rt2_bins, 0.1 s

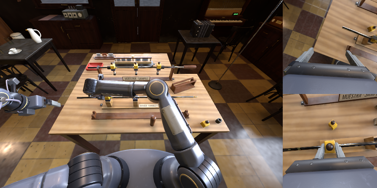R 500 243 123, 48 1 -88, 1 -100 0, 33. L 325 487 237, 41 12 -91, 29 -96 0, 110. Base. Head 0 50. Camera 47 2 676, 64 0 -77, 0 -100 0

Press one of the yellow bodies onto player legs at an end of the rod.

0 128 128 126 128 128 128 201 128 128 128 128 128 128 0 128 128 128 128 128
